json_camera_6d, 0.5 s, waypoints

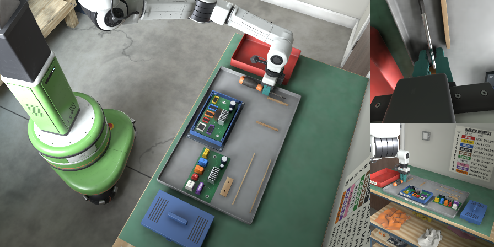R 339 -138 1436, 1 51 86, -46 77 -45, 15. Base. Camera 1187, -1 -51 -86
{"arm": {"position": [0.339, -0.138, 1.436], "rotation": [0.890, 0.389, -0.237, -0.455, 0.768, -0.451], "gripper": 0.015}, "base": [0.000, 0.000, 0.000]}

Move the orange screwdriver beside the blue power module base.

{"arm": {"position": [0.340, -0.138, 1.436], "rotation": [0.890, 0.388, -0.239, -0.456, 0.768, -0.450], "gripper": 0.000}, "base": [0.000, 0.000, 0.000]}
